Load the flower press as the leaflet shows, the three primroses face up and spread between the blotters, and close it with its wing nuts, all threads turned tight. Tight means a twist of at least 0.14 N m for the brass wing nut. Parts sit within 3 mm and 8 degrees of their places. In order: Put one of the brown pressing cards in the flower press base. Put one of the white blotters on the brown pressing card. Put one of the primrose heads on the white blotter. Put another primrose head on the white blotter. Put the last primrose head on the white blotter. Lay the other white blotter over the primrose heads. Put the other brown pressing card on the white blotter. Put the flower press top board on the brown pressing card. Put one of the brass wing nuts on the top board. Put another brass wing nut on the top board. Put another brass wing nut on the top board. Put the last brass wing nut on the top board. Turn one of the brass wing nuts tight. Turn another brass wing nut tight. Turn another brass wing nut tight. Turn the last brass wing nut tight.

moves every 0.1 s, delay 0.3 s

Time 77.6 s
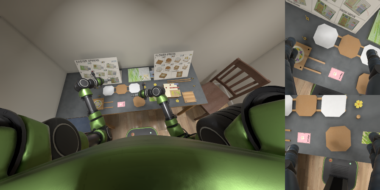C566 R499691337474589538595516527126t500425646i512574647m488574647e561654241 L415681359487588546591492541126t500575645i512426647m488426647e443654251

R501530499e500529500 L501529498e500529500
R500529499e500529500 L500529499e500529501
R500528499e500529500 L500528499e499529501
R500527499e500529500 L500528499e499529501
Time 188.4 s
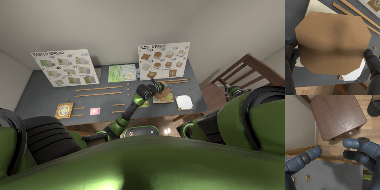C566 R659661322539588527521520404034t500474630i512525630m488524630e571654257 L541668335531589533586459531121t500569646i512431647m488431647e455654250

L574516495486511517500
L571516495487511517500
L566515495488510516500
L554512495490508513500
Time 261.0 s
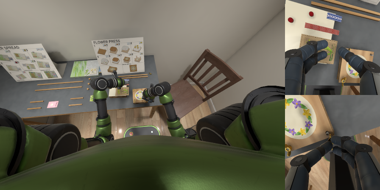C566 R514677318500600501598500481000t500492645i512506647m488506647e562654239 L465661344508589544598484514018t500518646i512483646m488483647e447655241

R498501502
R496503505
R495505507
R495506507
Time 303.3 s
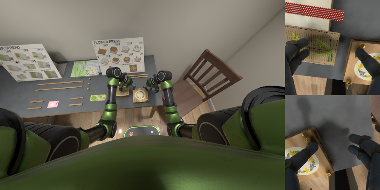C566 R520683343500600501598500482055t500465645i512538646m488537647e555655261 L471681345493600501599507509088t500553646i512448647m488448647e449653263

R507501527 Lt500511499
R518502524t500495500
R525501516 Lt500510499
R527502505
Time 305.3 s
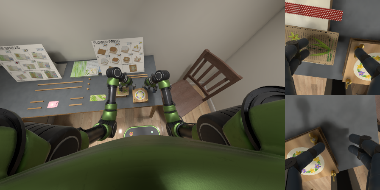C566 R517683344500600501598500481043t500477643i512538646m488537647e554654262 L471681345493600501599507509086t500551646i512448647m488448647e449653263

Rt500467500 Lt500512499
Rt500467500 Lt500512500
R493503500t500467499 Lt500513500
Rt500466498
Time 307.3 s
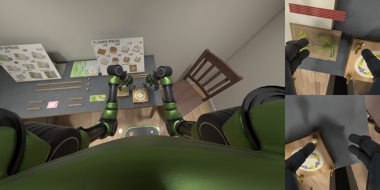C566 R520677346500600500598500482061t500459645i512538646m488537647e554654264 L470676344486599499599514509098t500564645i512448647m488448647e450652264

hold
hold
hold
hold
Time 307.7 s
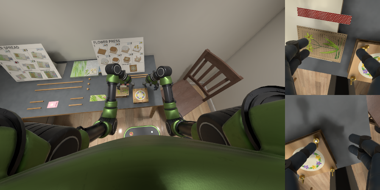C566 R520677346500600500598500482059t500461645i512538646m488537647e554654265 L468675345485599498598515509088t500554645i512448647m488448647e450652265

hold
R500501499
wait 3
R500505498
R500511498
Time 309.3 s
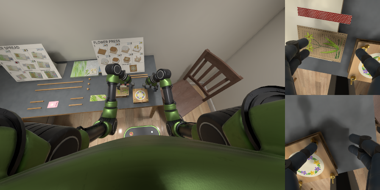C566 R519683347499600501598502482058t500462644i512538646m488537647e555654263 L468675346485599499598515509088t500553645i512448647m488448647e450652266

hold
R502518498497501495500t500495504
hold
Rt500494504
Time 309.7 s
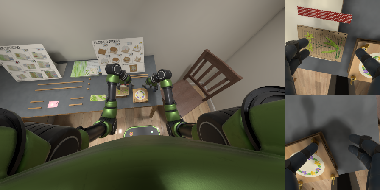C566 R519683347495600502598505483057t500463643i512538646m488537647e555654263 L468676346485599499598515509088t500553645i512448647m488448647e450652267

L500501502
Rt500493503 L500506502
Rt500493503 L499512502
Rt500492503 L499517503
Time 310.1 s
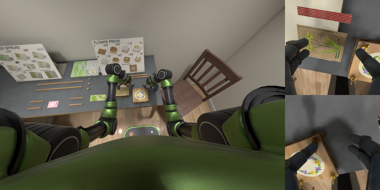C566 R519683347494600502598506482057t500463645i512538646m488537647e555654263 L467675346485599499598515509088t500553645i512448647m488448647e450652267

L500517504
Rt500492503 L504513510
L510507514
Rt500491502 L518503513
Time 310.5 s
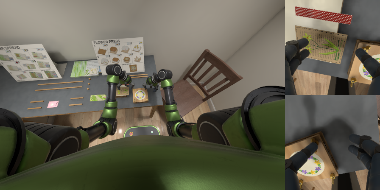C566 R519683347494600502598506482057t500463645i512538646m488537647e555654263 L467678346485599499598515509088t500553645i512448647m488448647e449652266

Rt500491502 L524502507
L523501495
Rt500490502 L517501484t500503500
L505501476t500504500
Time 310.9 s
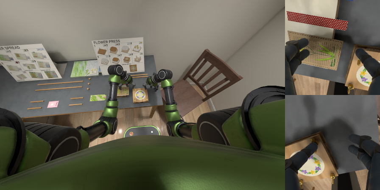C566 R519683347494600502598506482058t500463646i512538646m488537647e555654263 L470681349485599498598515509086t500552645i512448647m488448647e450651268

R500520499t500490502 L493501474t500504500
Rt500490502 L483501479t500503500
Rt500490502 L476501487
L475501500
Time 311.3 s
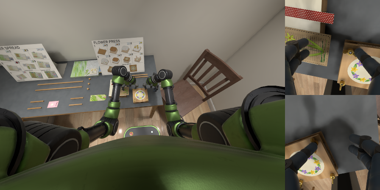C566 R519683347494600502598506482058t500462646i512538646m488537647e555654263 L475681346485599499598515510087t500552645i512448647m488448647e451652266

Rt500490502 L478501512t500497501
L486501522500500500500
L496501528t500495501
L508501528t500495500
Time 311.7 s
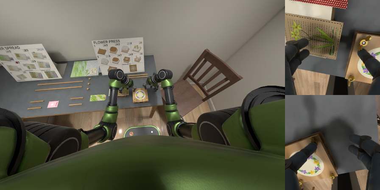C566 R519683348494600502598507482059t500461646i512538646m488537647e555654263 L470681341485599499598515509092t500557645i512448647m488448647e449653260

Rt500489502 L517501524t500496500
L524501513
L525501501
L520501489t500503499
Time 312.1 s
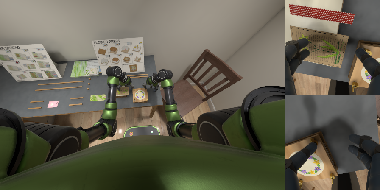C566 R519683348494600502598506482059t500462646i512538646m488537647e555654263 L467681347485599499599515509087t500552646i512448647m488448647e449652266

Rt500488501 L511501479t500505499
L498501475t500505499
L487502475t500505500
L478502483t500503500
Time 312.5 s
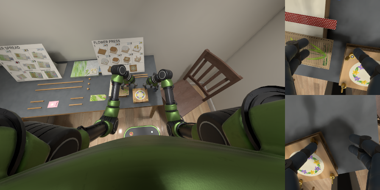C566 R519683347494600502598507483058t500462646i512538646m488537647e555654263 L474681349485599499598515509083t500549646i512448647m488448647e451651268

L474502493
Rt500489502 L476501507t500498500
L481501518
L492501526t500495501
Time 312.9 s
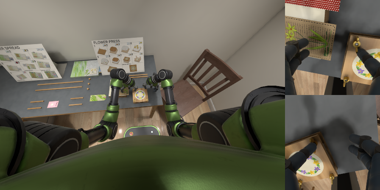C566 R519683347494600502598506483060t500461645i512538646m488537647e555654263 L473681341485599499598515510091t500556645i512448647m488448647e450653261

L502501529t500495501
Rt500489503 L513501526t500495501
L521501519
L525501506
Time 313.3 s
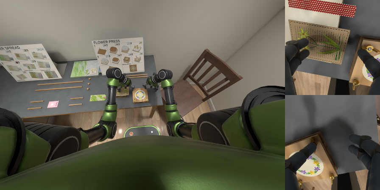C566 R519683347494600502598506482060t500461645i512538646m488537647e555654263 L467681344485599499599515509091t500556645i512448647m488448647e449653263

L524501494t500502499
L515501483t500504499
L505502476t500505499
Rt500487502 L492502475t500505500
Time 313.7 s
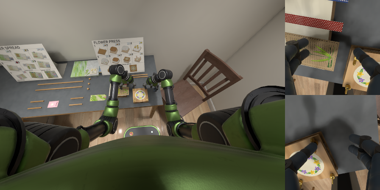C566 R520683347494600502598506482058t500462646i512538646m488537647e555654263 L472681350485599499598515509084t500549646i512448647m488448647e451651269

L482502478t500504500
L475501488
L474501500
L479501513t500497500
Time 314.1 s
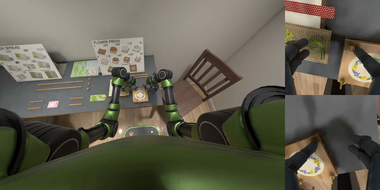C566 R519683347494600502598507483059t500461646i512538646m488537647e555654263 L475681344485599499598515510088t500554645i512448647m488448647e450653263

L486502522t500496500
L494502524t500495501
Rt500488501 L500502522t500495501
L506501517t500496501
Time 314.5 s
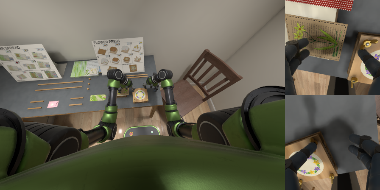C566 R519683348494600502598507482059t500461646i512538646m488537647e555654263 L468681342486599499598514509092t500557645i512448647m488448647e449653261

L511501512
L514501508
L516501506t500502499
L517501504t500506499
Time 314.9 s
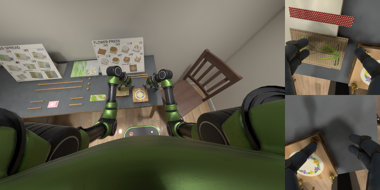C566 R520683347494600502598506482059t500461645i512538646m488537647e555654263 L467682348485599499599515509086t500551646i512448647m488448647e449652266

Rt500487502 L517501504t500510499
L514501503t500515499
Lt500520499
Rt500485502 L504502502t500525498
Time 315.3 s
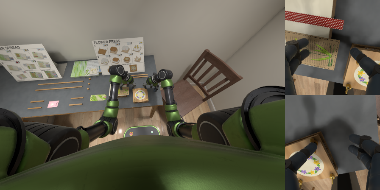C566 R520683348494600502598506482059t500462645i512538646m488537647e555654263 L471681349485599499598515509076t500541646i512448647m488448647e451652268

L500501501t500529498
Rt500484502 L499501501t500532497
Lt500533496
Rt500484502 Lt500533494
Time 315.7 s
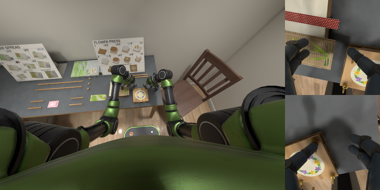C566 R520683348494600502598506482058t500463645i512538646m488537647e556654263 L474681349485599499598515510072t500537645i512448647m488448647e452651268

Rt500483502 Lt500533494
Lt500533493
Lt500534492
Rt500482502 Lt500534492
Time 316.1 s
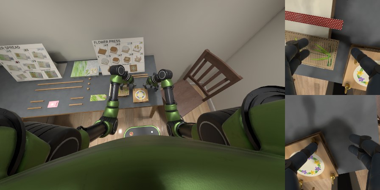C566 R520683348494600502598506482058t500463645i512538646m488537647e556654263 L472681349485599499598515510080t500545646i512448647m488448647e451652268

L508502502t500534491
Lt500534491
L509502503t500534491
L510502504t500534491
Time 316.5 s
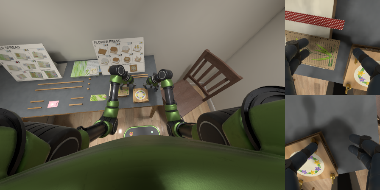C566 R520683348495600502598506482058t500462645i512538646m488537647e556654263 L471681349485599499598515510083t500548646i512448647m488448647e451652268

Rt500481502
L511502504t500535491
hold
Lt500535490
Rt500480501 Lt500536490
hold
L509502504
Rt500479501 L501502505
L493502505
L492502505t500536490
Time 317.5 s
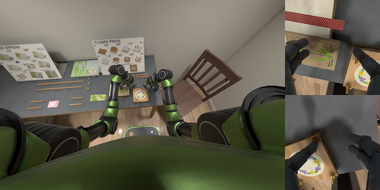C566 R521683348495600502598506482058t500462646i512538646m488537647e556654263 L472681349485599499598515509083t500549646i512448647m488448647e452651269

L497502504
Rt500480500 L506501504t500526491
L513501505t500523492
L518501505t500521493
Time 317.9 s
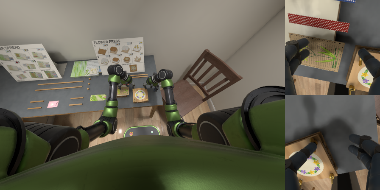C566 R520683348494600502598506482060t500461646i512538646m488537647e555654263 L468681350485599499598515509095t500560645i512448647m488448647e450651268

L522501505t500521494
Rt500481501 L524502504t500522494
L524502504t500525493
Rt500480501 L521503503
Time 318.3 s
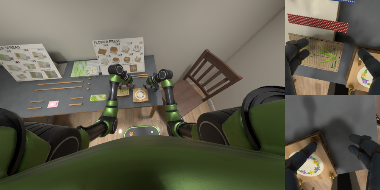C566 R520683348495600502598506482059t500461645i512538646m488537647e556654263 L469681350485599499598515509091t500556645i512448647m488448647e451651269

L516503503t500534492
L509503502t500537491
Rt500479501 L504503501t500540490
Rt500478501 Lt500541490
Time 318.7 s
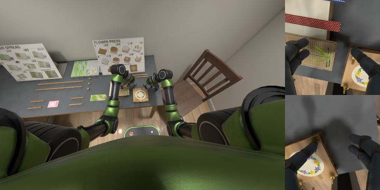C566 R521683348495600502598506482058t500462645i512538646m488537647e556654263 L473681350485599499598515509078t500543646i512448647m488448647e452651270

L505502501
Lt500538490
Lt500538490
L509502502
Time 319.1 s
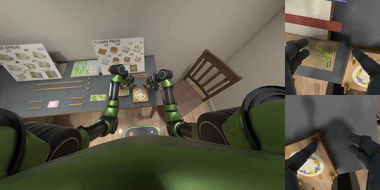C566 R520683348495600502598506482059t500462645i512538646m488537647e556654263 L472681350485599499598515510081t500547646i512448647m488448647e452651269

hold
L508502502
Rt500478500 L500500501
L491499501
L491499501
R499519499 L495498501
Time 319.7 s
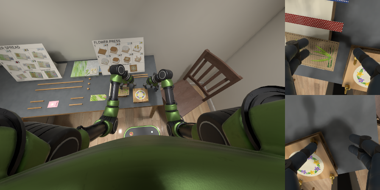C566 R520683348495600502598506482059t500461645i512538646m488537647e556654263 L472681350485599499598515510083t500549646i512448647m488448647e452651269

R498513499 L500492502t500525492
R498507499 L503486500t500521493
R498500499t500481501 L506484492t500518494
R498492499t500492501 L508488479t500511495
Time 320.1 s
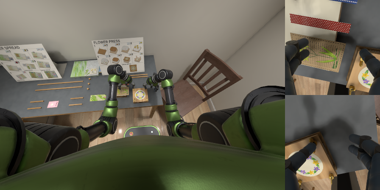C566 R520683347494600502598506482061t500460645i512538646m488537647e555654263 L467681350484599499598516510096t500562644i512448647m488448647e450651268

R500478499t500511500 L508493460t500486504
R500475496t500516500 L510495446t500476507
R502477490t500514499 L512496438t500478506
R504482483t500508499 L512496438
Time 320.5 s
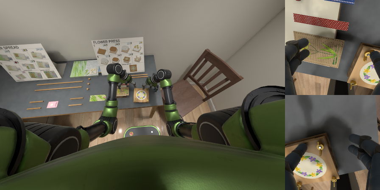C566 R520684346498600500598502482078t500442646i512538646m488537647e555654261 L469677346485599499598515509114t500580639i512448647m488448647e450651265

R508491468t500504499 L510497447t500494501
R511498454 L507498459
R513503444t500501500 L504499474t500499500
R514505442
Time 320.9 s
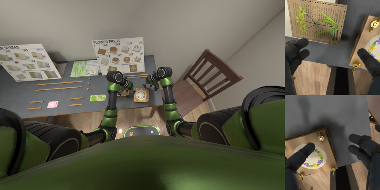C566 R520677344500600500598500482061t500459646i512538646m488537647e554654263 L472676330485599499598515509090t500556646i512448647m488448647e449654252

R512505449 L501500494
R509504461
R506502476
hold
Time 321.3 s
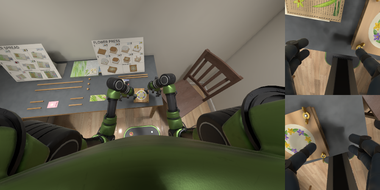C566 R524676329500600500598500482060t500461645i512538646m488537647e558655249 L474675320485599499598515509088t500553646i512448647m488448647e447655243

hold
hold
hold
L503504499
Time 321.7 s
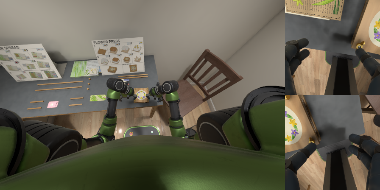C566 R526677320500600500598500482060t500461645i512538646m488537647e560654238 L474675320485599499598515509088t500553646i512448647m488448647e447655243

L505509499
L505515500
L503517499500499500500
L501518499
L500518499
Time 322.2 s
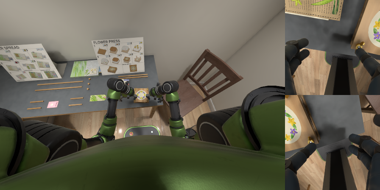C566 R526677319500600500598500482060t500461645i512538646m488537647e560654238 L474676320485599499598515509088t500553646i512448647m488448647e447655243

L499519499
L499522499499500502500
L498522499
Lt500504501
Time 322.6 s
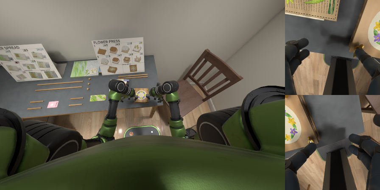C566 R526677320500600500598500482060t500461645i512538646m488537647e560654239 L475680320487599499599513510086t500552645i512448647m488448647e447655241

hold
Lt500506502
Lt500507502
hold
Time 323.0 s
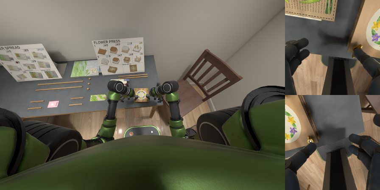C566 R526678320500600500598500482060t500461645i512538646m488537647e560654239 L476681321491600501599508510084t500550644i512448647m488448647e447655241

R500501501 Lt500508502
R502505500
R504511499 Lt500509502
R504516499500500500500
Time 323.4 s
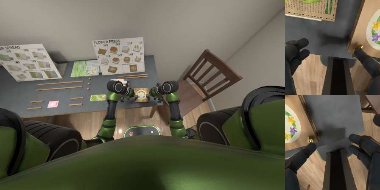C566 R526677320500600500598500482060t500461645i512538646m488537647e560654239 L476681321493600501599507510085t500550645i512448647m488448647e447655241

R502518498 Lt500510501
R497514494 L499520499
R490508490
R482503491 Lt500511501
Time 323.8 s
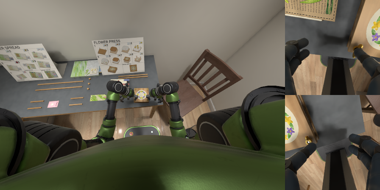C566 R527680320500600500598500482060t500461645i512538646m488537647e560654238 L476681321493600501599507509085t500551646i512448647m488448647e447655241

R476501497 Lt500511500
R477501508 Lt500512500
R482501519t500497500
R495501526t500496500 Lt500513500
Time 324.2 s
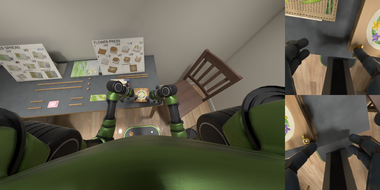C566 R525683317500600500598500482057t500463645i512538646m488537647e562653234 L476681321493600501599507509085t500551646i512448647m488448647e447655241

R507501528
R519501523
R526501515 Lt500513499
R526501503
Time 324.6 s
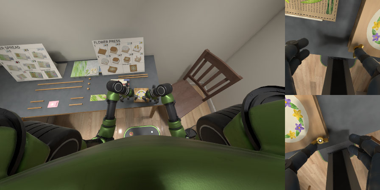C566 R519683320500600500598500482058t500462645i512538646m488537647e562654240 L476681321493600501599507510086t500551646i512448647m488448647e447655241

R523501492
R514501482t500503500
R504501477t500504500
R492501477t500506500 Lt500513499
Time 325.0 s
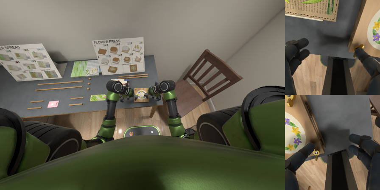C566 R525683325500600500598500482063t500457645i512538646m488537647e560654242 L476681321493600501599506509087t500552646i512448647m488448647e447655241

R482501480
R475501489
R474501501t500499501
R479501514t500497501
